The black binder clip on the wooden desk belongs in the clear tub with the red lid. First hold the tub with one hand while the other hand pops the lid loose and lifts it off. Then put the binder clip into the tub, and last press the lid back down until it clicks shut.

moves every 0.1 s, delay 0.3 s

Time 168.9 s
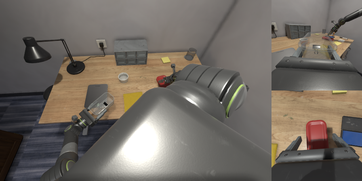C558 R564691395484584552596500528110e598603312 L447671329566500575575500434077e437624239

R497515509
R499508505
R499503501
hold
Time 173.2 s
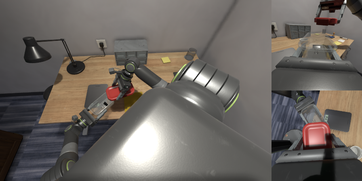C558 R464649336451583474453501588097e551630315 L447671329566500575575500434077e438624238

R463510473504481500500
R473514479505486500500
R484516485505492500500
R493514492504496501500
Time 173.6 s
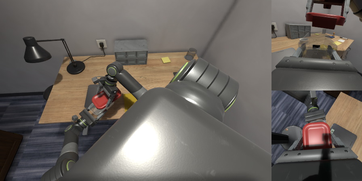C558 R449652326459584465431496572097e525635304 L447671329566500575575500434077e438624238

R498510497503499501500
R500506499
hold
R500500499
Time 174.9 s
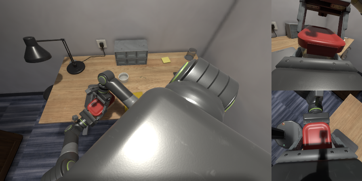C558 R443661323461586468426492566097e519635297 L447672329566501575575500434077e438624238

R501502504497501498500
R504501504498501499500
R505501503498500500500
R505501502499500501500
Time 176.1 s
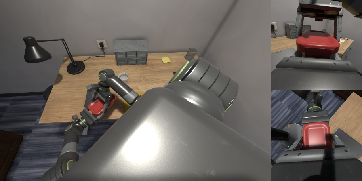C558 R444663324464584459425500566097e520634302 L447671329566500575575500434077e438624238

hold
R500507499
R500513498
R501518499
R501521500
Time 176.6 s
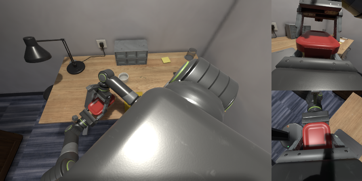C558 R443664324463583459425500566097e520634302 L447672328566501575575500434077e438624238

R502521500
R502520501
R502519501
R502517501
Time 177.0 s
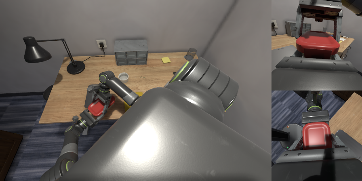C558 R443667324463582457424500566097e520634302 L447675328565503576576499435077e437624238

R502508501
R502498501
R502493500
R501490499
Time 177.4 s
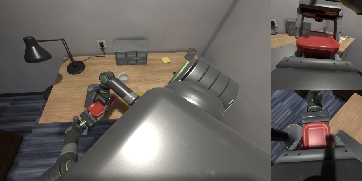C558 R443667323463582456424501565097e520634302 L447675328565504576576499435077e437624239

R500492498
hold
hold
hold
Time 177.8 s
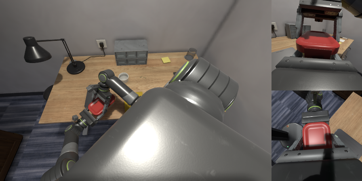C558 R443663324464584460425499566097e519634302 L447671329566500575575500434077e438624239

L501500498500500500526
hold
hold
hold
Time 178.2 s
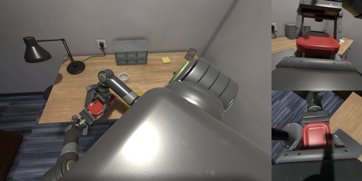C558 R443663324464584460425499567097e519634302 L447671329567499575575500433077e438624239

hold
hold
R501499500 L500499497
R505498504 L497499493
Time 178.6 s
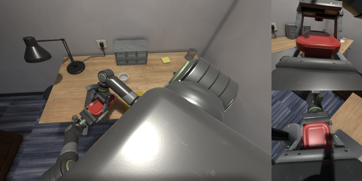C558 R443663324464584459425500566097e519634302 L447671329567499575575500433103e438624239

R510497510 L493498489
R519496518500502499500 L488496484
R527496525501504498500 L485493481
R535499528501509496500 L485490480
R540502529502515493500 L486487481
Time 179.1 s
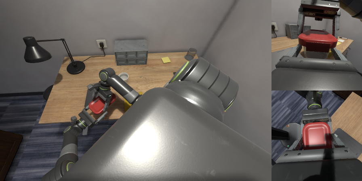C558 R446662327464584459425500567097e524634307 L445671326566500575575500434103e439626234

R543505528502520491500 L486486482
R545508527503523491500 L487488483
R545508527503525491500 L491491488
R545508527503525492500 L495494492
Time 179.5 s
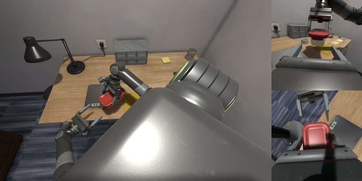C558 R462663340464587468439504579097e541631315 L438667318566500575575500434103e440631225

R545508527503525494500 L498497496
R545507527504526495500
R546507527504526495500 L500499499
R546507526504525496500
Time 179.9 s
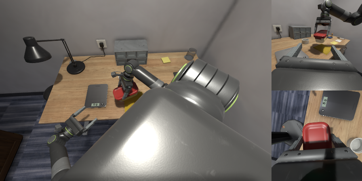C558 R483667353466593485474506596097e562626318 L434664314567500575575500433103e440632222

R545507527504526498500
R546507527504526499500
R546506527504526500500
R546506527505526501500
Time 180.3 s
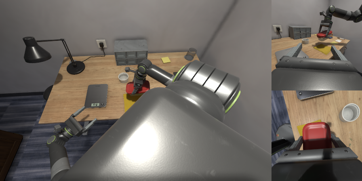C558 R503670366470595503514501599097e580616319 L434664314567500575575500433103e440632222

R546506527505525501500
R546506526505525502500
R546506527506526504500
R546505527506526505500
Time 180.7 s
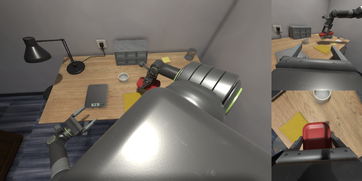C558 R523674379474594521552496585097e592605319 L434664314567500575575500433103e439632222

R545505526506525506500
R545506526507524506500
R542509523507522507500
R535513520506518506500
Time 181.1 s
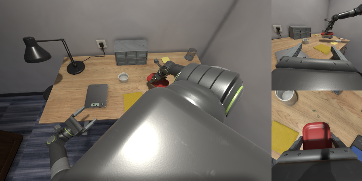C558 R544677391479590538581495558097e599598319 L434664314567500575575500433103e439632222

R521521511503511504500
R508526503501505502500
R501521499
R499512499500500500513
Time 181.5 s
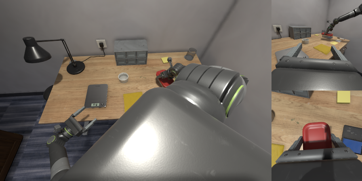C558 R561684402484584552595500530097e598600317 L433664314566500575575500434103e439632222

hold
R500500498
R500500498
hold
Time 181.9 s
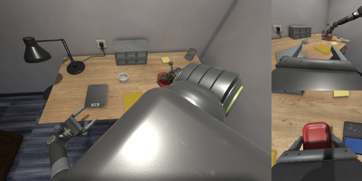C558 R562691402484584552596500528097e594605316 L433664314566500575575500434103e439632222

hold
hold
hold
R501494496
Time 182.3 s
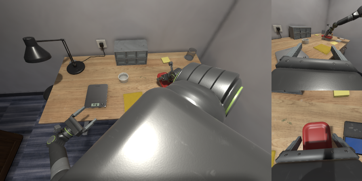C558 R562691402484584552596500528110e594605316 L433664314566500575575500434103e439632222

R502487492
R504477486
R506469480
R507466478
R506468479
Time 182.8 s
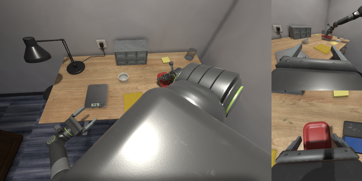C558 R562688400484584552596500528110e599600315 L433664313567500575575500433103e439632222

R503476484
R501486491
R501493495
hold
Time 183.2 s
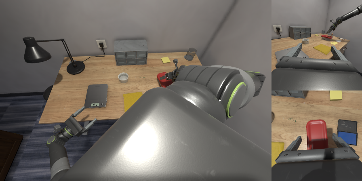C558 R565673391484584552596500528110e609585314 L433664314567499575575500433103e439632222

R500498498
hold
hold
hold
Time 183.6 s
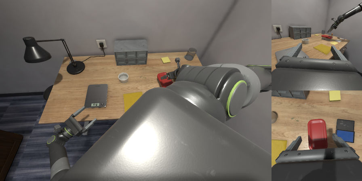C558 R565672390484584552596500528110e610582314 L433664314566500575575500434103e439632222

hold
hold
hold
hold
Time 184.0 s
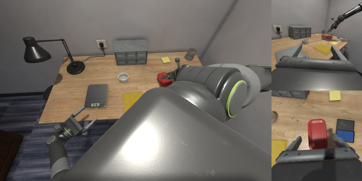C558 R565671390484584552596500528110e610582314 L433664314566500575575500434103e439632222

hold
hold
hold
hold
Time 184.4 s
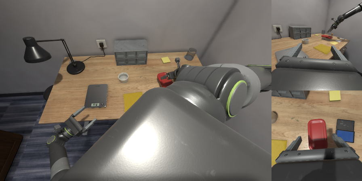C558 R565671390484584552596500528110e610582314 L433664314566500575575500434103e439632222

done
